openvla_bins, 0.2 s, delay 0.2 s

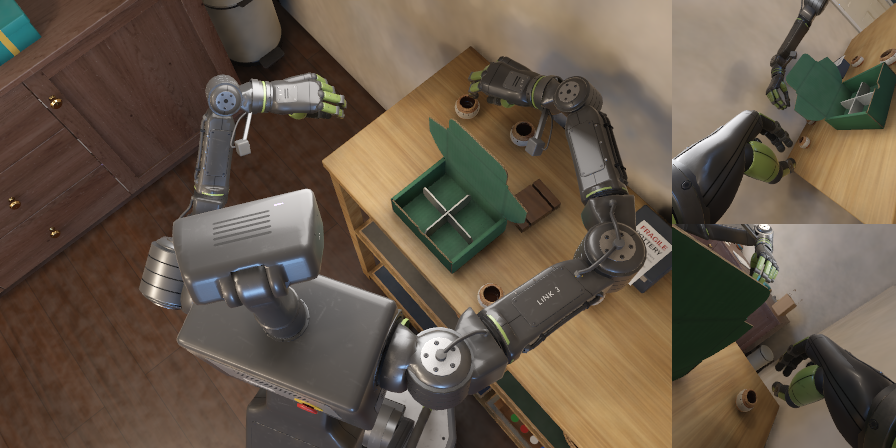R 291 -252 1426, -12 -2 99, -87 -48 -12, 15, tips 15 32 124, 24 62 125, 6 62 126, -10 41 67, -22 39 59. L -7 -222 1458, 62 10 78, -78 14 61, 16, tips 15 -31 124, 24 -62 125, 6 -62 125, -10 -40 66, -21 -39 60. Base. Camera 1450, -14 -37 -92

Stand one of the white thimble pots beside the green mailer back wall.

156 137 148 136 136 142 40 128 128 128 128 128 128 128 128 128 128 128 128 128 128 128 128 128 128 128 128 128 44 128 128 128 128 128 128 128 128 128 128 128 128 128 128 128 128 128 128
